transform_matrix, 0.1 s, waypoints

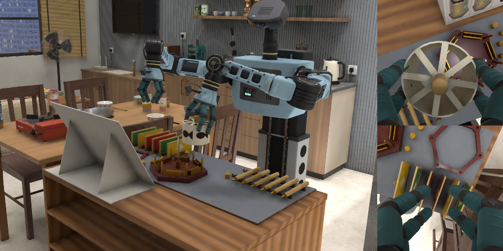R 404 -354 239, 16 6 -98, 33 -94 0, 24, tips 19 -20 131, 19 20 131, -19 20 131, -19 -20 131. L 520 15 216, 32 -12 -94, -35 -94 0, 83, tips 19 50 131, 19 -50 131, -19 -50 131, -19 49 131. Base. Camera 1582 962 590, -71 -66 -25, -68 73 2
right matrix: 0.929 0.331 0.163 0.404 0.326 -0.944 0.057 -0.354 0.173 0.001 -0.985 0.239; gripper: 0.024; thumb: 0.019 -0.020 0.131; index: 0.019 0.020 0.131; middle: -0.019 0.020 0.131; ring: -0.019 -0.020 0.131
left matrix: 0.883 -0.345 0.319 0.520 -0.325 -0.938 -0.118 0.015 0.340 0.001 -0.940 0.216; gripper: 0.083; thumb: 0.019 0.050 0.131; index: 0.019 -0.050 0.131; middle: -0.019 -0.050 0.131; ring: -0.019 0.049 0.131
base: 0.000 0.000 0.000

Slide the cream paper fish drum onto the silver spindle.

right matrix: 0.926 0.337 0.170 0.404 0.331 -0.942 0.063 -0.354 0.181 -0.002 -0.983 0.239; thumb: 0.019 -0.021 0.131; index: 0.019 0.021 0.131; middle: -0.019 0.021 0.131
left matrix: 0.879 -0.354 0.319 0.512 -0.332 -0.935 -0.124 -0.042 0.342 0.003 -0.940 0.220; gripper: 0.069; thumb: 0.018 0.044 0.132; index: 0.019 -0.038 0.132; middle: -0.019 -0.037 0.132; ring: -0.019 0.037 0.132
